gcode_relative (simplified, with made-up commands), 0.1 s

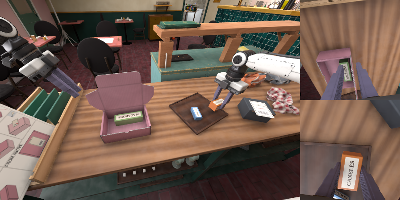R 518 -490 74, 0 0 -100, -97 -23 0, 43. L 598 216 215, -1 -42 -91, 100 1 -1, 30. Base. Head -12 42. Camera 152 -18 516, 73 -16 -67, -21 -98 0

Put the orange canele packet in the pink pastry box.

T1 G91 G1 X-0.7 Y16.1 Z14.7 A0.0 B-0.1 C-0.8 S42.0
